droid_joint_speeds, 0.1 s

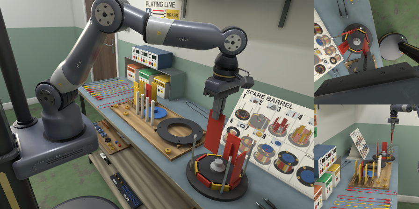R joints 52 46 47 0 87 38, 415 -453 307, 0 -1 -100, -100 0 0, 5. Torso joints 569. Base. Camera -72 -756 605, 56 70 -45, 79 -61 4

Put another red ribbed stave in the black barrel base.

[0.01, 0.18, 0.44, 0.00, -0.62, 0.00, 1.00, 0.000, 0.000, 0.000, 0.00]
